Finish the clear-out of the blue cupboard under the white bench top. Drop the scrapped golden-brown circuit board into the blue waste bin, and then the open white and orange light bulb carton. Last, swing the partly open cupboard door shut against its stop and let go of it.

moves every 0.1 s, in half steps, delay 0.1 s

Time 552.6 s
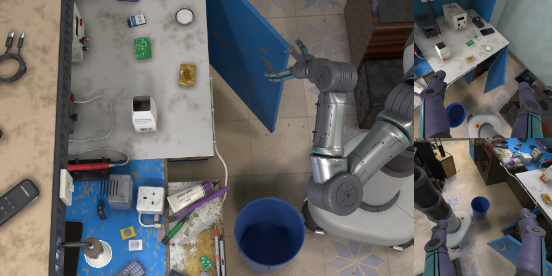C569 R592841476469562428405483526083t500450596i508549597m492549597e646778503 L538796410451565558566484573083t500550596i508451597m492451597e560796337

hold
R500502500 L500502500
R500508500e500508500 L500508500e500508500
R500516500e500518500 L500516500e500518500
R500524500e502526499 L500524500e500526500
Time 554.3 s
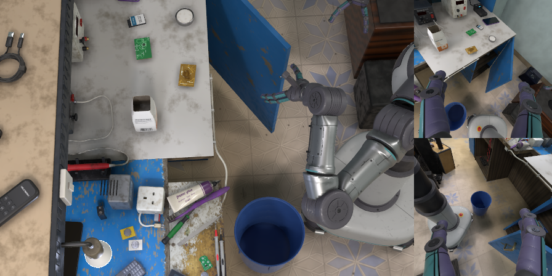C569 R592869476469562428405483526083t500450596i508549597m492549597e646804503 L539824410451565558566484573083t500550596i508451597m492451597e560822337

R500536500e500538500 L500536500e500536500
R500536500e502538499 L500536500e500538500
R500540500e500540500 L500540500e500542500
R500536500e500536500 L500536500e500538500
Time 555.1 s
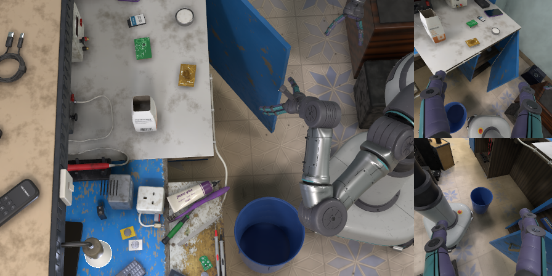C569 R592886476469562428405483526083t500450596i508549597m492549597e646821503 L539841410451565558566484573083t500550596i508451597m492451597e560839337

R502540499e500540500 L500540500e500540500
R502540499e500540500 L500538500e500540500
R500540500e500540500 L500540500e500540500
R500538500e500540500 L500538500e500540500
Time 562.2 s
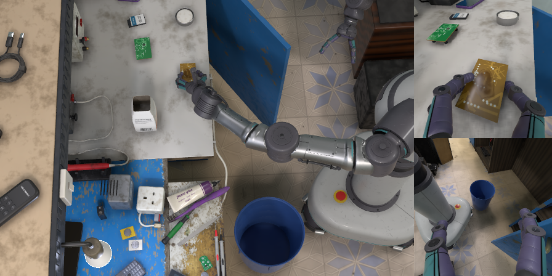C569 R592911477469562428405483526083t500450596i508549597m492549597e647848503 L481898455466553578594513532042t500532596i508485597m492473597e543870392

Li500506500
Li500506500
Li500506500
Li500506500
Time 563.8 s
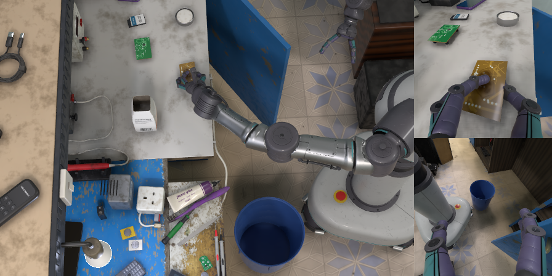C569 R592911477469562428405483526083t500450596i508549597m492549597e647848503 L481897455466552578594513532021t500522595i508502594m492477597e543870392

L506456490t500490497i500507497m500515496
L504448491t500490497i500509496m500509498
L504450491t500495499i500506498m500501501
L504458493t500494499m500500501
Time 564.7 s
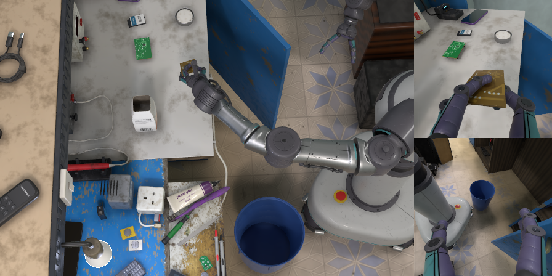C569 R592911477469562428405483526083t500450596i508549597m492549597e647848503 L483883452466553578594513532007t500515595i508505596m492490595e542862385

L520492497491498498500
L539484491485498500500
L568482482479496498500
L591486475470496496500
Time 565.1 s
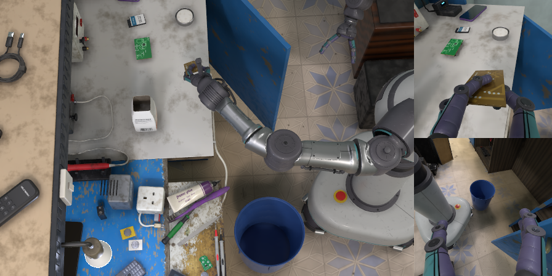C569 R592911477469562428405483526083t500450596i508549597m492549597e647848503 L487882451465558574593515533006t500515595i508505596m492490595e542858381

L599502469467496494500t500492497i500506496
L598518465468494496500t500491497i500507496m500504499
L588540464468494496500t500489496i500508495m500505499
L574560461470496498500
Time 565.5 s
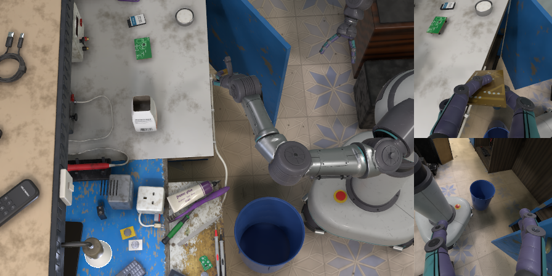C569 R592911477469562428405483526083t500450596i508549597m492549597e647848503 L508882445464574557593520532006t500515595i508505595m492491595e545848369

L559576457475496499500t500489496m500505498
L544586457479496499500i500509495m500506498
L534592458483496498500
L525596456485496500500
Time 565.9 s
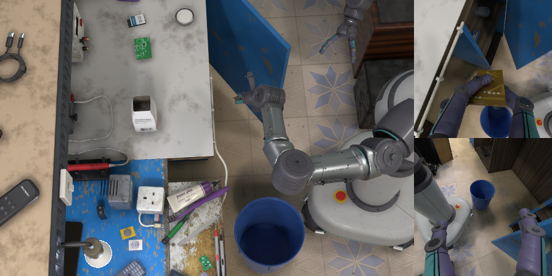C569 R592911477469562428405483526083t500450596i508549597m492549597e647848503 L521899435463584540592525531005t500514595i508505595m492491595e545849365

L521596455486496502500
L518596454485496500500
L516594452485498500500
L516594450488498501500
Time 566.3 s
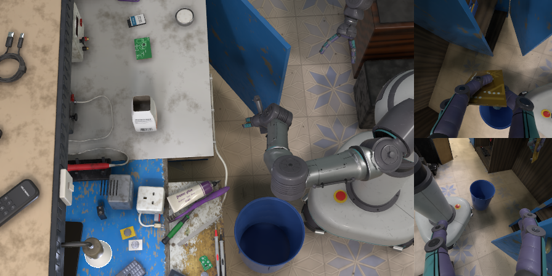C569 R592911477469562428405483526083t500450596i508549597m492549597e647848503 L527923424462588528591529531004t500514595i508506596m492491595e544858364

L517594448488498501500
L516592446487498499500
L518590445487496499500
L518590445489496499500
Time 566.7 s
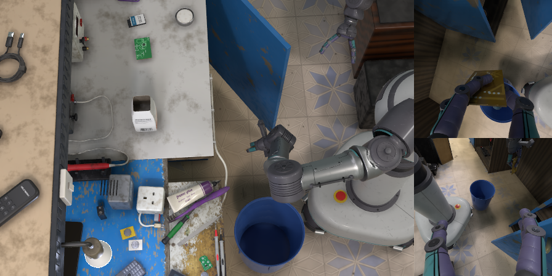C569 R592911477469562428405483526083t500450596i508549597m492549597e647848503 L530941414462590520590532529004t500514595i508506596m492491595e544865364

L518588443489498499500
L519588441489498499500e507552502
L521586440490498501500e511558503
L523586440489500499500e513558509
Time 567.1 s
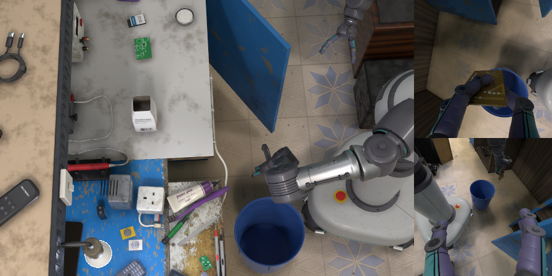C569 R592911477469562428405483526083t500450596i508549597m492549597e647848503 L534961401462592511590533529004t500514595i508506596m492491595e544875366

L523586440489500499500e517558508
L523584438489498499500
L524580437489498499500
L524576442491498498500i500507495
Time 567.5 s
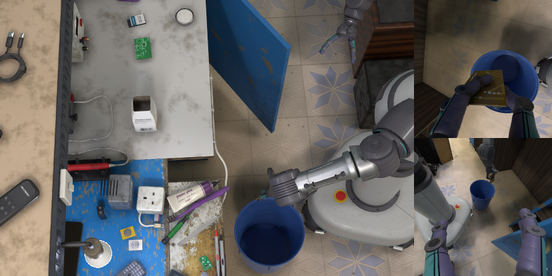C569 R592911477469562428405483526083t500450596i508549597m492549597e647848503 L539981387463593503590535527004t500514595i508506596m492491595e548889368

L519560455494498500500
L514540467494500500500t500492497i500505497m500504499
L508520483t500497499i500502499m500502499
L503506495t500501500i500500501m500499500
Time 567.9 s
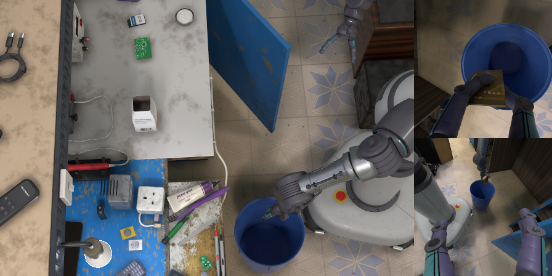C569 R592911477469562428405483526083t500450596i508549597m492549597e647848503 L544994377464593498590536525005t500514595i508505595m492491595e554900369

hold
Lt500501500i500499500m500499500
Lt500501500m500498500
Lt500503500i500496499m500496500
Lt500508500i500489500m500490501
Lt500514500i500479499m500484501
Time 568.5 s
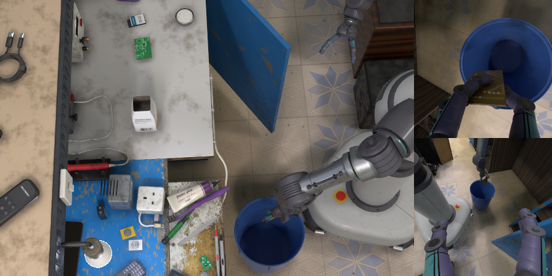C569 R592911477469562428405483526083t500450596i508549597m492549597e647848503 L544995376464593497590536525008t500516595i508504596m492489595e554900370

Lt500518500i500470499m500480501
Lt500516500i500467498m500480500
Lt500512500i500478500m500487500
Lt500508500i500487501m500492500
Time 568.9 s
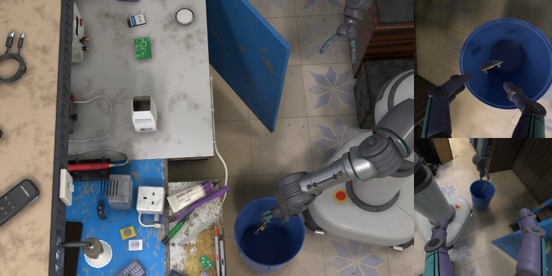C569 R592911477469562428405483526083t500450596i508549597m492549597e647848503 L544995376464593497590536525048t500533596i508477595m492470597e554900370

Lt500504501m500497501
Lt500501500m500500501
Lt500498500i500500501m500502500
Lt500497500
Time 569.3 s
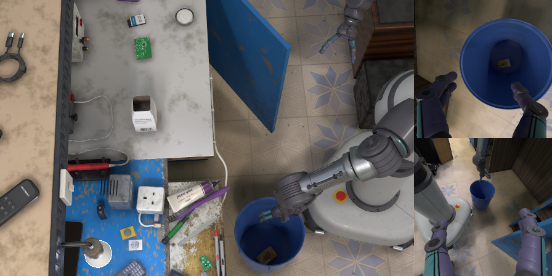C569 R592911477469562428405483526083t500450596i508549597m492549597e647848503 L544995376464593497590536525066t500540596i508464596m492463597e554900370

Lt500497500
hold
Lt500498500
hold
L499496502500498500500t500502500i500498500m500497500
L496482509502496501500t500506500i500494500m500494500
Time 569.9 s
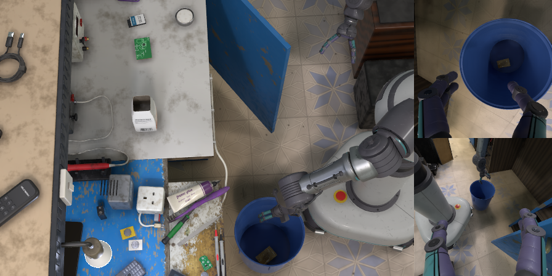C569 R592911477469562428405483526083t500450596i508549597m492549597e647848503 L544995376464593497590536525060t500536596i508464597m492465597e554900370

L492464517507492502500t500509500i500491500m500490500
L486442531511488503500t500508500i500491500
L482424540514484505500
L479414545514482507500i500498500m500498500
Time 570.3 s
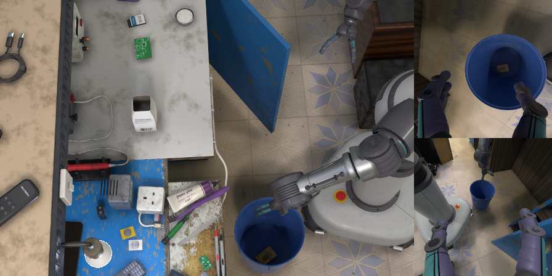C569 R592911477469562428405483526083t500450596i508549597m492549597e647848503 L541985382462593500587536534079t500545596i508455597m492455597e551894367

L477412546516480506500t500501500
L477410546516480506500e493448465
L477410546516480506500
L477410546516480506500
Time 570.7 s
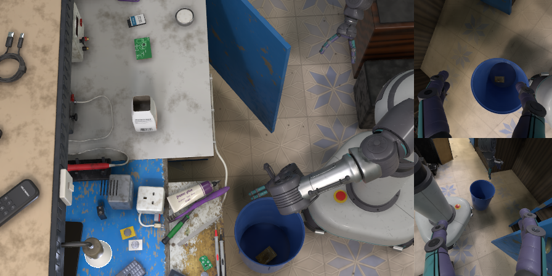C569 R592911477469562428405483526083t500450596i508549597m492549597e647848503 L536965392457590505579535551082t500547596i508454597m492454597e547881361

L479408545516482506500
L481408545516482506500
L480406543516482506500
L480406541516482506500
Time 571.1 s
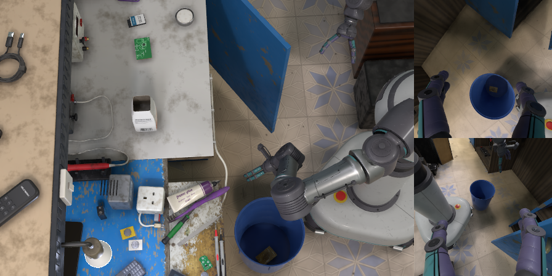C569 R592911477469562428405483526083t500450596i508549597m492549597e647848503 L532945402452587510569531566082t500547596i508454597m492454597e547872356

L479406539516482506500
L479406537516482506500
L477406537515482508500
L474406534515482508500
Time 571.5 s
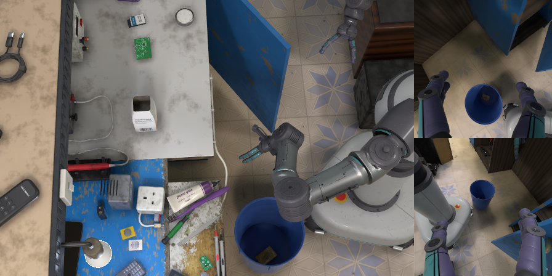C569 R592911477469562428405483526083t500450596i508549597m492549597e647848503 L527924410446583513557525578082t500547596i508454597m492454597e548866353

L470406533515482510500
L460408529516480512500e495480512
L453412527518480512500e495486518
L442422524518480514500e495480518
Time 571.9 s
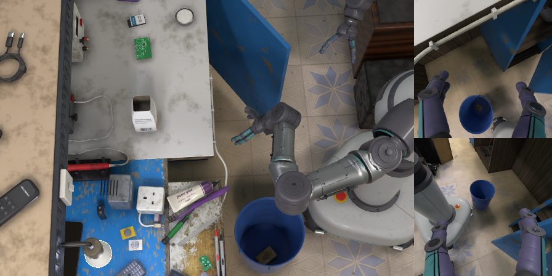C569 R592911477469562428405483526083t500450596i508549597m492549597e647848503 L519903417438577514543519588082t500547596i508454597m492454597e547861356

L431430519517478516500e494478522
L419442514517478518500e494486522
L409454510517480518500e492494525
L404464505515482519500
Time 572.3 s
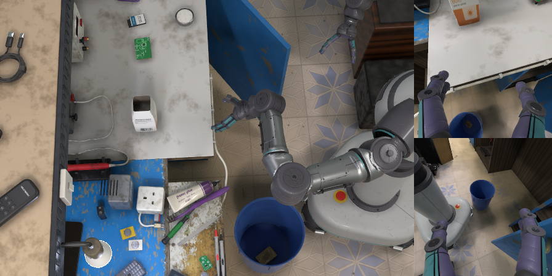C569 R592911477469562428405483526083t500450596i508549597m492549597e647848503 L502889421427567513526511596082t500547596i508454597m492454597e545857360

L404470503516482521500
L404476503516480522500
L409478502514482521500
L430482500511486518500
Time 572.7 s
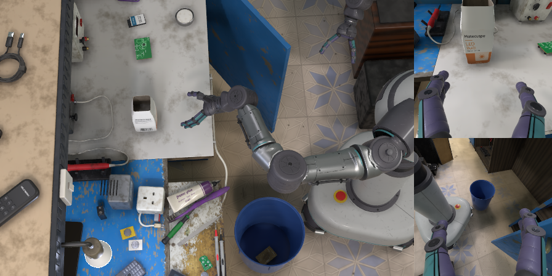C569 R592911477469562428405483526083t500450596i508549597m492549597e647848503 L478882421415552508510501600082t500547596i508454597m492454597e543857370

L454486500508490512500
L477492500504494507500
hold
hold
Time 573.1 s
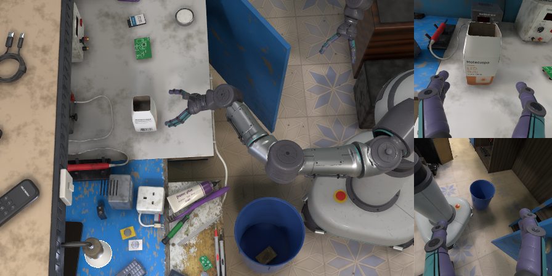C569 R592911477469562428405483526083t500450596i508549597m492549597e647848503 L471880421411546505505498600082t500547596i508454597m492454597e542857374

hold
L487504499499496504500
L475510500498494507500
L468514503498494507500
L463514502498494507500
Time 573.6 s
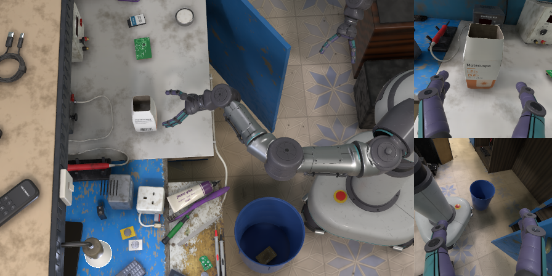C569 R592911477469562428405483526083t500450596i508549597m492549597e647848503 L469881421410544503502499600082t500547596i508454597m492454597e542858377

L463512500
L463510500499498502500
L467510501
L473510501
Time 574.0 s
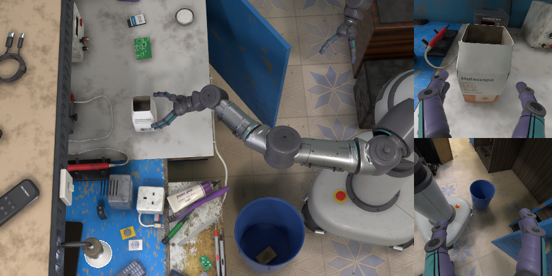C569 R592911477469562428405483526083t500450596i508549597m492549597e647848503 L460884421409541499499500600082t500547596i508454597m492454597e542861386

L485504500
L496500499
hold
Lt500498500i500501500m500502500
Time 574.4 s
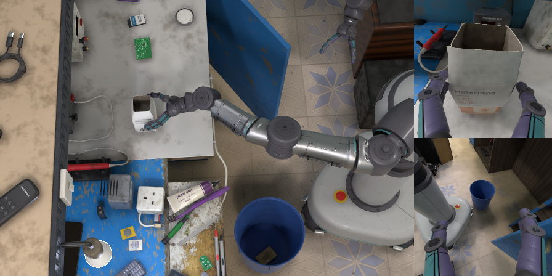C569 R592911477469562428405483526083t500450596i508549597m492549597e647848503 L456885421409540499499500600082t500547596i508454597m492454597e543863392

Lt500494500i500505500m500505500
hold
Lt500496500i500504500m500505500
Lt500497500i500504500m500505500
Li500504500m500505500
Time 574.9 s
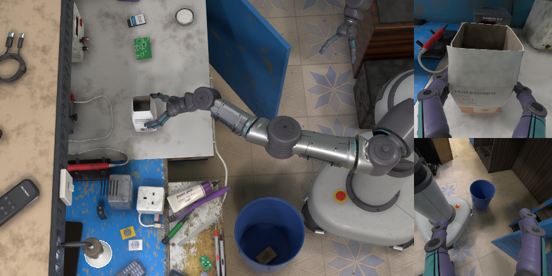C569 R592911477469562428405483526083t500450596i508549597m492549597e647848503 L456885421409540499499500600070t500541596i508459597m492460597e543863392

Lt500498500i500504500m500505500
Lt500497500i500504500m500505500
Lt500497500i500504500m500505500
Lt500497500i500504500m500505500
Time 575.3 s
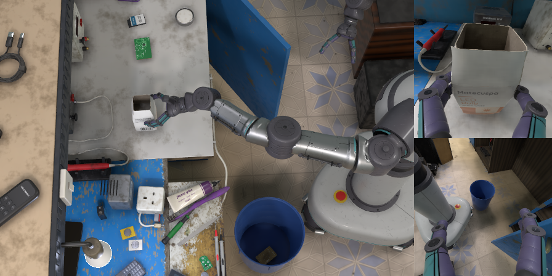C569 R592911477469562428405483526083t500450596i508549597m492549597e647848503 L456885421409540499499500600062t500538596i508464597m492465597e543863392

Lt500499500i500504500m500501500
Lt500502500i500504500m500499500
Lt500497500i500502500m500503500
Lt500490500i500505500m500508500
Lt500483500i500509500m500512500
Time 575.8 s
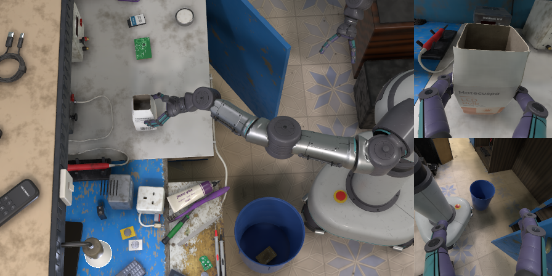C569 R592911477469562428405483526083t500450596i508549597m492549597e647848503 L456885421409540499499500600061t500538596i508466597m492466597e543863392

Lt500484500i500511500m500512500
L502496499t500484499i500513499m500514499
L508482500t500485499m500515499
L515468500
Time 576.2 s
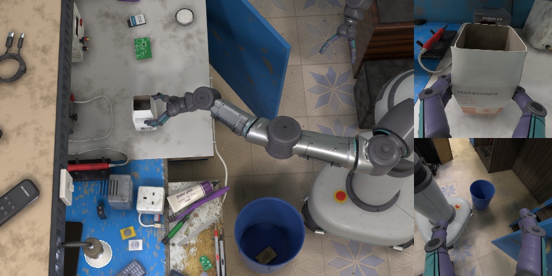C569 R592911477469562428405483526083t500450596i508549597m492549597e647848503 L457885421409540499499500600057t500535596i508466597m492467597e543863392

L516460500
L516462500
L510476499
hold
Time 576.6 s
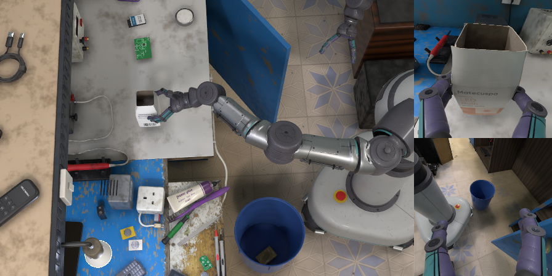C569 R592911477469562428405483526083t500450596i508549597m492549597e647848503 L460877421409540499499500600057t500535596i508467597m492467597e542858387

hold
hold
L520494499502502493500
L545488496503504487500
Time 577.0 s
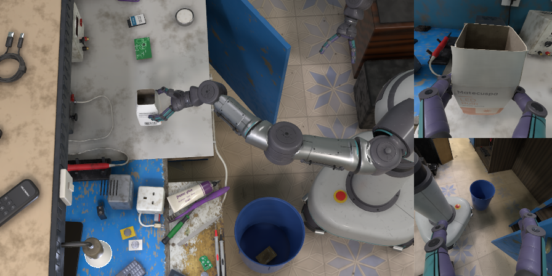C569 R592911477469562428405483526083t500450596i508549597m492549597e647848503 L461876421409541499499500600057t500535596i508467597m492467597e542857386

L571482493501506481500
L592480494501508475500
L604480493503508472500e509490435
L608484492503506472500
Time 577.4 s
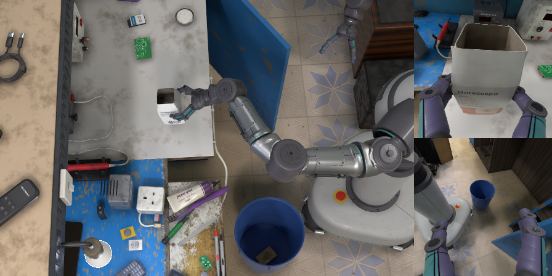C569 R592911477469562428405483526083t500450596i508549597m492549597e647848503 L478873420417555505504498600057t500535596i508467597m492467597e543853373

L608492492501506473500
L608504492501508473500
L603522491499508473500
L597540490500506475500
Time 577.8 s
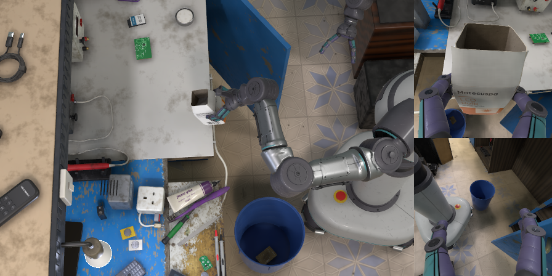C569 R592911477469562428405483526083t500450596i508549597m492549597e647848503 L502873419430570510509495599057t500535596i508467597m492467597e546852363

L586560489501506479500
L574576488499506482500
L560588486498504484500
L550594484496502486500
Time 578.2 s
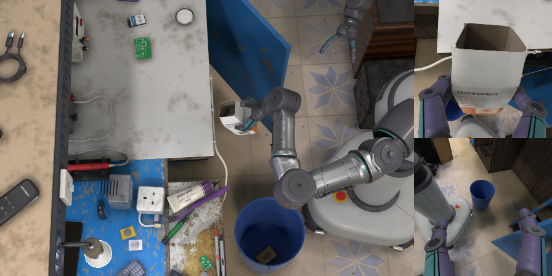C569 R592911477469562428405483526083t500450596i508549597m492549597e647848503 L520887417441580512513494599057t500535596i508467597m492467597e547855356

L542598480497502488500
L535600478495502491500
L531600475495502491500
L525600470495502491500
